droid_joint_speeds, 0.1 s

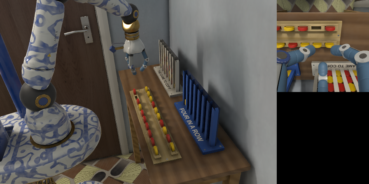R joints -24 20 11 105 -5 56 -23, 427 236 914, 1 0 -100, 50 87 0, 31, tips 0 -24 147, 20 12 146, -21 12 146. Torso joints 450. Base. Camera 287 -728 1425, 12 83 -54, 98 -20 -9

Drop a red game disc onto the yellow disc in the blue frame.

[-0.16, 0.36, -0.01, 0.23, -0.13, -0.57, 0.25, 0.78, 0.000, 0.000, 0.000, 0.000, 0.000, 0.000, 0.000, 0.000, 0.000, 0.000, 0.000, 0.000, 0.00]
